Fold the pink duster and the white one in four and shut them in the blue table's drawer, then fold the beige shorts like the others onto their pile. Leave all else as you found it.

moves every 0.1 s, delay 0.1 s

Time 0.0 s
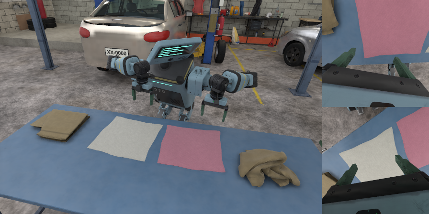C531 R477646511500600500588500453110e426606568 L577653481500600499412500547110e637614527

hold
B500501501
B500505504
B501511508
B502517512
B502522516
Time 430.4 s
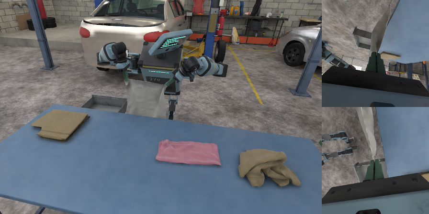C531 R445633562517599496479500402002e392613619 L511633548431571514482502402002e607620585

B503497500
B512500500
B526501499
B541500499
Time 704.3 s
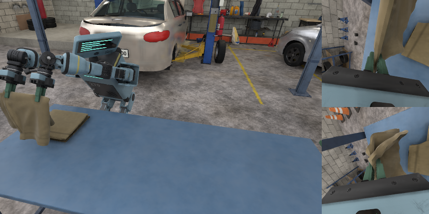C531 R310622470487578438516563576008e309610575 L352622461487578438516563576010e416610538

R496512488494500501500 L497511488494500501500
R496514489496500501500 L498515489496500501500
R497517490497500501500 L498517490497500501500
R498518491497500501500 L499518491497500501500e505507495
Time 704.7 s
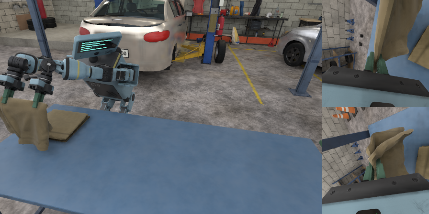C531 R309628465486573433515568571008e306614574 L350628456486573433515569571010e417614536

R498519494497500501500 L499520494497500501500
R498520497497500501500 L499519497497500500500
R499521499 L500521499
R500524502 L501524502500500500500
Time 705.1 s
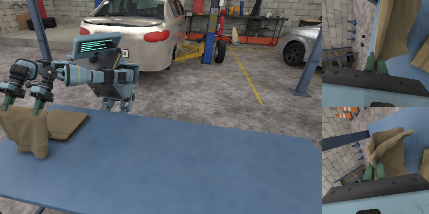C531 R309636462485570430514571569008e301617574 L350635454485570430514572568010e420616534

R501524504 L502524503501500500500
R501523505501500500500 L502523504
R501518505 L502518505
R501513506501500499500 L502513506501500500500
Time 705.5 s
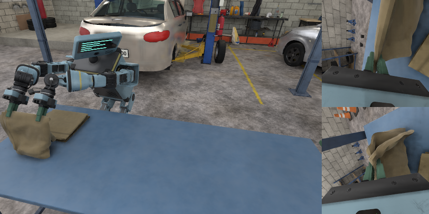C531 R309647464485570430514571569008e294622575 L350647455485570430514571569010e424622532

R502507508502500499500 L503507508502500499500
R502504510 L503503509502500499500
R502502512502500500500 L504501511502500499500
R503502514502500500500 L504502514502499499500e508494500
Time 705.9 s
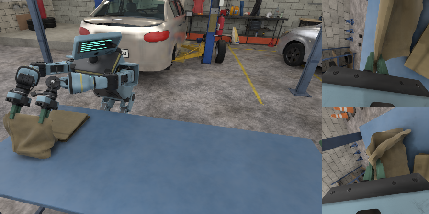C531 R309650467486572432515570570008e291622576 L351650458486572432515570570010e426622531

R504501517502500499500 L505502517502499500500
R505501519502500499500 L506501519503500500500
R505501522503500499500 L506501521503500499500
R506500523 L506501523502500499500
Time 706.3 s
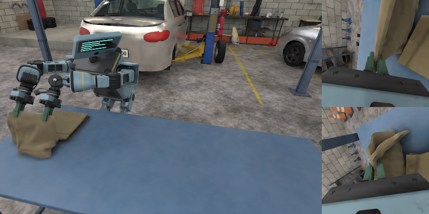C531 R311651474487574434515568572008e285620579 L352651465486574434515568572010e431621531

R506500525502500500500 L507501525502500499500
R506501525503500500500 L507500525502500499500
R506500523 L506500522502500499500
R505499519502500499500 L506500519502500499500
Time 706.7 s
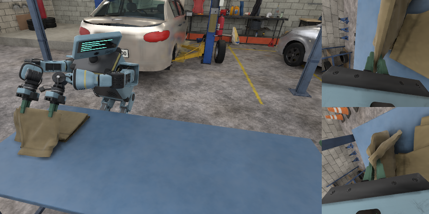C531 R313651485487576437515565575008e277618585 L355651477487576436516565574010e437620531

R503499513e495494506 L504500513
R502499508 L502500508e503496501
R501500504
L501499501
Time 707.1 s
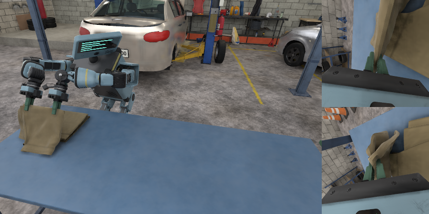C531 R314651490487577438515564575008e275617586 L356651482487577437516564575010e438618531

hold
R500499500
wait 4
R500500502 L500500502
R501500504 L501500504501500500500
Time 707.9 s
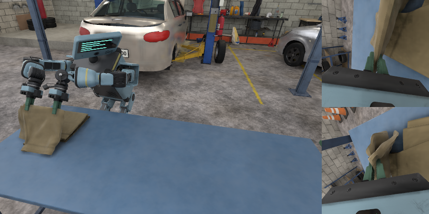C531 R314651490487577438515564576008e275617586 L356651482487577437516564575010e438618531

R501500507501500500500 L502500507
R502501510 L503501510501500500500
R503502513502500499500 L504502513502500499500
R504503516502500499500 L505503515
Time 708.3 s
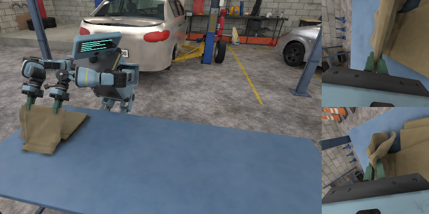C531 R315652494487578439515563576008e273617588 L357652485487578439516563576010e440618531

R504504517502500500500 L505503517502500499500
R505504517503500500500 L505504517502500499500
R505504517503500499500 L505505517503500499500
R504505517502500499500 L505505517
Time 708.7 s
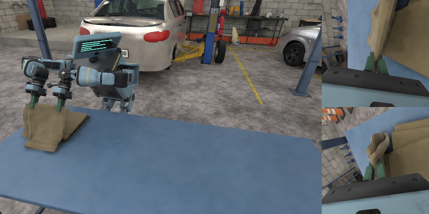C531 R316653500488580441515560578008e271616590 L358653492487580441517561578010e441618531

R504506517502500499500 L504505517502499499500e503496501
R504506517503500500500 L504505516502499499500
R504506516 L504506516502500500500
R504507515502500500500 L505507516502500500500
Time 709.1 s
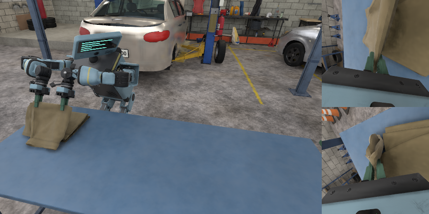C531 R318656507489582444516558580008e268616592 L359655499489581443516558580010e442618531

R504508516e495499506 L505508516502500499500
R504508516501501499500e496499505 L504508515
R504508515501501499500e496501504 L504509515501500500500
R504509515502500500500e496503503 L504509514502500500500
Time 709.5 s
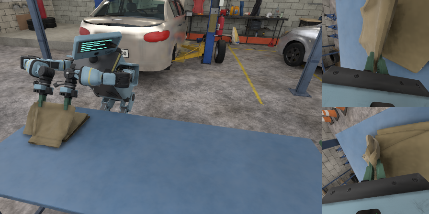C531 R319659515489583445517556581008e266617595 L361659506489583445517556581010e444619531

R504511515e496501504 L504510514
R504511514502500499500 L504510514501500499500
R504510514 L504511515501500499500
R503510514 L504511514502500499500
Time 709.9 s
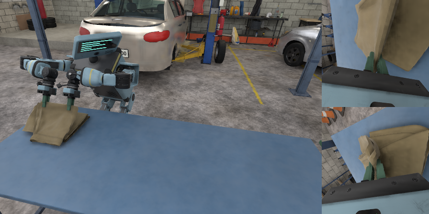C531 R321664521489584447517554582008e264618596 L362664512489584447517554582010e445621530

R503511514501500500500 L504511514
R504511514502500500500 L504511514501500500500
R504511513 L504511513501500500500
R503512513501500500500 L503511512
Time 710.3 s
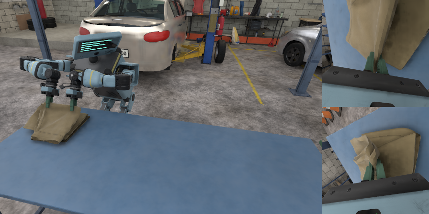C531 R322668526489585448517553583008e262619597 L363668518489585448517553583010e445622530

R503513513 L503512513501500499500
R503513513501500499500e496511501 L503513513
R503512512e496523498 L504512512501500500500
R503511512501500500500e495533497 L504511512e498503500
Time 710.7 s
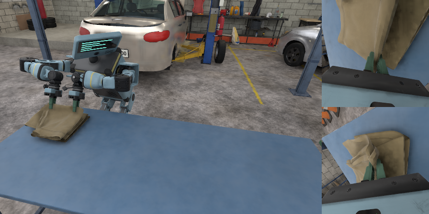C531 R323674532490585449517552584008e261622597 L364674523490585449517552584010e444624529

R503510510e496531497 L503509510e498501500
R502507508e498524498 L502507508e497501500
R501505506e499517499 L502506506
R501504504 L501503504
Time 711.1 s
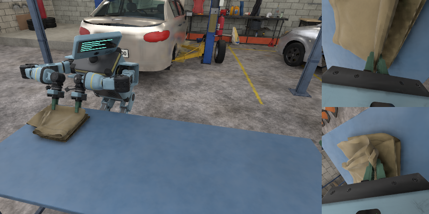C531 R324678536490586449517552584008e259635596 L365678528489586449517552584010e443625529

L501501502
hold
hold
hold
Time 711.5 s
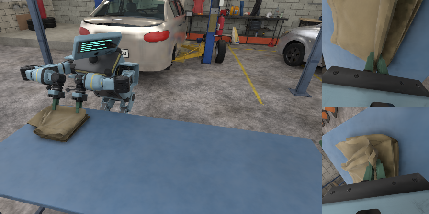C531 R324679537490586449517552584008e259637596 L366679529489586450517552584010e443626529

R500500500500500500508 L500500500500500500510
R500500501 L500500500500500500506
hold
hold
hold
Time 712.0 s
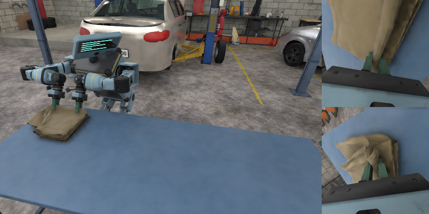C531 R324679537490586449517552584016e259637596 L366679529489586450517552584017e443626529

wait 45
R500500500500500500516 L500500500500500500516
hold
hold
hold
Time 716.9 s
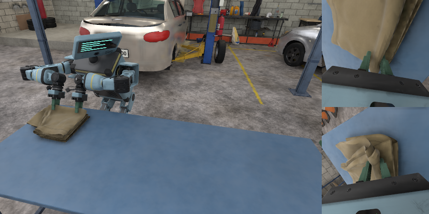C531 R324679537490586449517552584031e259637596 L366679529489586450517552584032e443626529

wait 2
R501499501 L501499502
R501498503e500503500 L501498503
R502495506501500500500e499506500 L501495505
R502492509e499507500 L502492509501500499500
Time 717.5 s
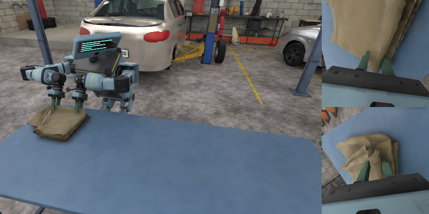C531 R324678538490586449517552584032e259637596 L366678529489586450517552584033e443626529

R503488511502500499500e501504499 L503488512502500499500
R504483513504500499500e502497498 L503483514504500499500
R504480513505500499500 L503479513506500499500
R504477512507500498500 L503477512507500498500
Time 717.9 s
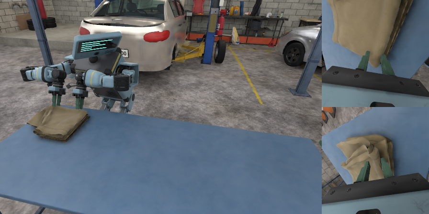C531 R325672543490588453518548586032e259637596 L367672535490588453518548586033e443621530

R502476509509500498503 L503477509508500498503
R501476504509500498500 L501476504509500498500
R500475500509500498503e505481496 L500475500509500497500
R500475498509500497500e506475500 L500475498509500497500
